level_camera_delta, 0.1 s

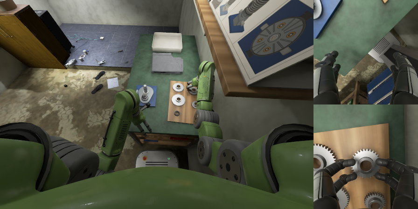R 301 677 518, 3 99 15, 98 0 -21, 41, tips 18 -29 131, 18 29 131, -18 29 131, -18 -29 131. L -97 594 208, 6 100 -1, 62 -5 -78, 126, tips 18 74 147, 18 -74 147, -18 -74 147, -18 74 147. Base. Camera 710, 0 87 49, 100 0 0

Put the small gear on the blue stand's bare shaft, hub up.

R501511500501500500499t500500500i500500500m500500500r500500500 L500500500
